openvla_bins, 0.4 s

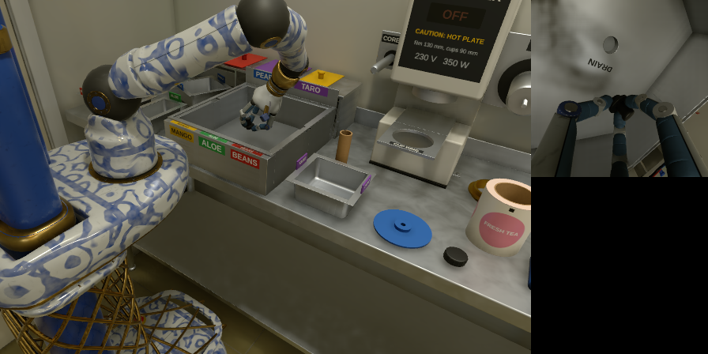R -47 -168 1137, -49 52 70, -68 -73 7, 19, tips 0 -20 146, 15 9 147, -13 8 147. Base. Camera 1425, 5 -83 -56

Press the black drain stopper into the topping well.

128 137 134 128 128 128 7 128 128 128 128 128 128 128 128 128 128 128 128
